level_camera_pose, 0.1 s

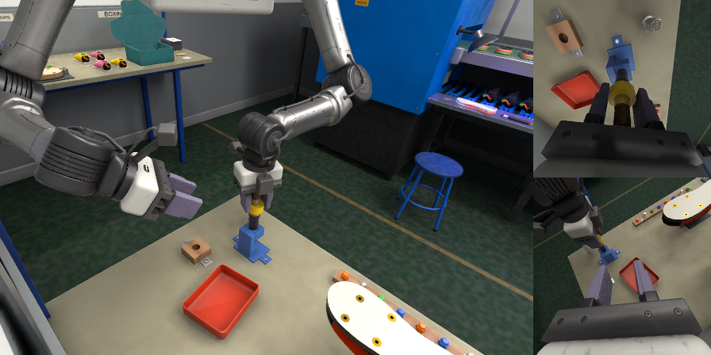R -105 336 414, 76 56 32, 39 0 -92, 36. L 13 452 563, 0 100 0, 91 0 40, 38. Base. Camera 1430, 5 56 83, 100 -8 0
R474584354576556532539500408036 L503613391500600500591500540038 B500500500

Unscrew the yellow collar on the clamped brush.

L503613390500600500561500579032
